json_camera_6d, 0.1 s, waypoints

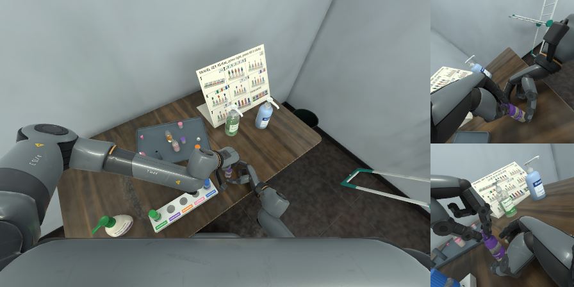R 68 124 740, -89 2 46, 26 -81 52, 55, tips 17 11 123, 27 82 125, 6 82 125, -13 40 67. L 57 93 682, 2 46 89, -77 58 -28, 3, tips 17 -38 124, 24 -57 125, 6 -57 124, -14 -43 56. Base. Head 0 57. Camera 727, 0 -55 -84
{"right": {"position": [0.068, 0.124, 0.740], "rotation": [-0.388, -0.580, -0.716, 0.256, -0.814, 0.521], "gripper": 0.055, "thumb": [0.017, 0.011, 0.123], "index": [0.027, 0.082, 0.125], "middle": [0.006, 0.082, 0.125], "ring": [-0.013, 0.040, 0.067]}, "left": {"position": [0.057, 0.093, 0.682], "rotation": [0.641, 0.676, -0.363, -0.767, 0.578, -0.277], "gripper": 0.003, "thumb": [0.017, -0.038, 0.124], "index": [0.024, -0.057, 0.125], "middle": [0.006, -0.057, 0.124], "ring": [-0.014, -0.043, 0.056]}, "base": [0.000, 0.000, 0.000], "head": [-0.002, 0.994]}

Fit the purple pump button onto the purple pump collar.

{"right": {"position": [0.069, 0.124, 0.739], "rotation": [-0.389, -0.579, -0.717, 0.254, -0.815, 0.521], "gripper": 0.052, "thumb": [0.017, 0.013, 0.123], "index": [0.027, 0.082, 0.125], "middle": [0.006, 0.082, 0.124], "ring": [-0.013, 0.041, 0.066]}, "left": {"position": [0.057, 0.096, 0.686], "rotation": [0.642, 0.676, -0.363, -0.767, 0.578, -0.279], "gripper": 0.000, "thumb": [0.019, -0.050, 0.119], "index": [0.023, -0.051, 0.122], "middle": [0.006, -0.051, 0.121], "ring": [-0.013, -0.043, 0.056]}, "base": [0.000, 0.000, 0.000], "head": [-0.014, 0.982]}
